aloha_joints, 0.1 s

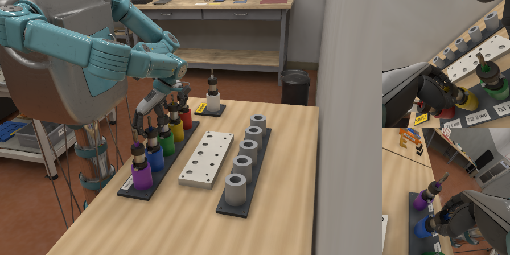R joints 80 10 -108 88 100 -100 -145, 324 -95 152, 0 0 -100, -71 -71 0, 34, tips 16 23 124, 24 71 125, 6 72 125. L joints 39 31 -79 132 5 -109 92, 323 105 152, 0 0 -100, -98 -22 0, 34, tips 15 -23 124, 24 -72 125, 6 -71 124. Torso joints 477. Base. Camera 805 -1008 702, -31 83 -47, 95 32 -6
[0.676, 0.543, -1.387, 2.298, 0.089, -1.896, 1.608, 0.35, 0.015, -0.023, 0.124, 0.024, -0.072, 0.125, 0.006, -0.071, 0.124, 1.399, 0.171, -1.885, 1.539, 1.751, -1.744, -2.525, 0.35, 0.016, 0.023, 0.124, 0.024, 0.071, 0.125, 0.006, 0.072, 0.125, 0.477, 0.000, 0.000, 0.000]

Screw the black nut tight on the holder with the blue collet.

[0.719, 0.644, -1.418, 2.341, 0.134, -1.699, 1.456, 0.19, 0.018, -0.048, 0.117, 0.023, -0.059, 0.122, 0.006, -0.061, 0.121, 1.380, 0.217, -1.847, 1.509, 1.820, -1.700, -2.379, 0.19, 0.018, 0.052, 0.115, 0.022, 0.056, 0.121, 0.005, 0.056, 0.120, 0.476, 0.000, 0.000, 0.000]
